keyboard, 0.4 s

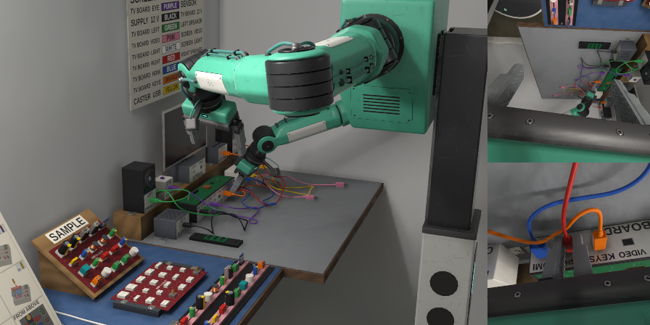R -21 764 2242, -46 87 18, -37 0 -93, 11. L -54 414 1522, 15 86 49, -89 -10 45, 110. Base. Camera 803, 0 29 96, 100 -1 0

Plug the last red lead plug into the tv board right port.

R> a8 w3 j1 x11
